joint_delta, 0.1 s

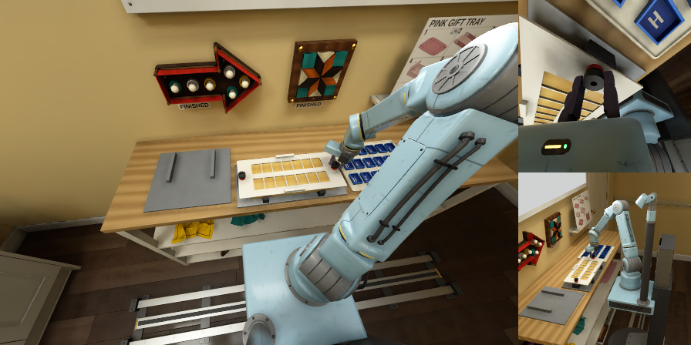R joints 54 23 29 125 -30 42 -159, 399 -202 77, 0 -1 -100, -69 -73 1, 28. Torso joints 495. Base. Camera 13 174 614, 59 -8 -80, -13 -99 0

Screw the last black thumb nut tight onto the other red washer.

R474493471505521495601472 B500500500
